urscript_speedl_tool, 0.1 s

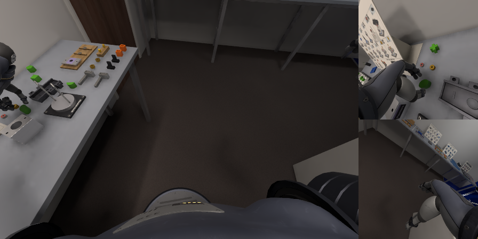R 410 198 287, 0 100 0, 36 0 93, 96, tips 15 -12 123, 21 106 124, 4 106 125, -13 107 122, -28 104 102. L -660 455 372, 0 100 0, 85 0 52, 34, tips 15 -23 124, 24 -72 125, 6 -72 125, -10 -40 66, -22 -39 59. Base. Camera 505, 0 84 55, 100 0 0

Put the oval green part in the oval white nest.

speedl(in_tool([0.000, 0.000, 0.000, 0.00, 0.00, 0.00]), a=5) # right
rq_move(0) # right
set_thumb([0.000, 0.000, 0.000]) # right
set_index([0.000, 0.000, 0.000]) # right
set_middle([0.000, 0.000, 0.000]) # right
set_ring([0.000, 0.000, 0.000]) # right
set_little([0.000, 0.000, 0.000]) # right
speedl(in_tool([0.003, 0.000, 0.065, 0.00, 0.00, 0.00]), a=5) # left
rq_move(165) # left
set_thumb([0.000, 0.000, 0.000]) # left
set_index([0.000, 0.000, 0.000]) # left
set_middle([0.000, 0.000, 0.000]) # left
set_ring([0.000, 0.000, 0.000]) # left
set_little([0.000, 0.000, 0.000]) # left
set_base([0.000, 0.000, 0.00])
